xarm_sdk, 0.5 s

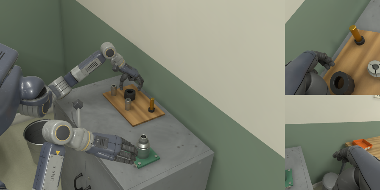R 474 -39 277, 17 50 -85, 98 -2 18, 96, tips 15 -12 123, 21 106 124, 4 106 125, -13 107 122, -28 104 102. L 408 618 76, 0 0 -100, -96 -28 0, 74, tips 15 -2 124, 23 -91 125, 7 -91 125, -10 -40 66, -22 -39 60. Base. Camera 630 -848 1079, -9 81 -58, 99 15 6
right.set_servo_cartesian([473.8, -39.0, 277.5, 168.0, -29.8, 94.8])
right.set_gripper_position(850)
right.move_thumb(14.9, -12.0, 123.1)
right.move_index(21.1, 105.6, 124.2)
right.move_middle(3.9, 106.3, 125.3)
right.move_ring(-12.6, 106.7, 121.6)
right.move_little(-28.2, 104.3, 102.2)
left.set_servo_cartesian([408.5, 618.2, 75.9, 179.8, -0.1, -73.7])
left.set_gripper_position(657)
left.move_thumb(14.9, -2.2, 124.2)
left.move_index(23.5, -91.4, 125.2)
left.move_middle(6.7, -91.3, 125.4)
left.move_ring(-10.1, -40.3, 66.1)
left.move_little(-21.6, -38.6, 59.6)
base.move(0.0, 0.0, 0.0)

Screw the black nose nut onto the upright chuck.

right.set_servo_cartesian([473.9, -38.8, 277.4, 167.9, -29.9, 94.8])
left.set_servo_cartesian([408.4, 618.7, 44.3, 179.9, 0.0, -73.7])
left.set_gripper_position(340)
left.move_thumb(14.9, -17.0, 124.3)
left.move_index(23.5, -75.9, 125.2)
left.move_middle(6.7, -77.2, 125.5)
left.move_ring(-10.2, -40.4, 65.5)
left.move_little(-21.3, -38.6, 59.6)
